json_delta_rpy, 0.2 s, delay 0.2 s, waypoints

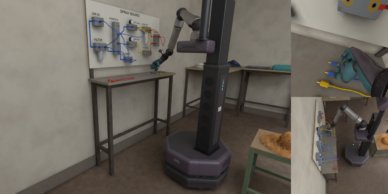R 572 -45 811, -4 44 -90, 100 3 -3, 10, tips 18 29 107, 18 65 108, 6 44 74, -10 40 66, -22 39 60. Base. Camera -670 1207 996, 71 -66 -25, -67 -74 2

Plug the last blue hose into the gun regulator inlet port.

{"arm": {"position": {"x": 0.0, "y": -3.9, "z": -2.5}, "rotation": {"roll": -2.7, "pitch": -1.7, "yaw": 6.2}, "thumb": {"thumb_x": -0.1, "thumb_y": 0.1, "thumb_z": 0.0}, "index": {"index_x": -1.0, "index_y": 0.6, "index_z": -0.4}, "middle": {"middle_x": 0.0, "middle_y": 0.1, "middle_z": 0.2}, "ring": {"ring_x": -0.1, "ring_y": 0.2, "ring_z": -0.8}, "little": {"little_x": 0.3, "little_y": 0.2, "little_z": -1.4}}, "base": {"forward": 0.4, "left": 0.0, "turn_left": -0.1}}
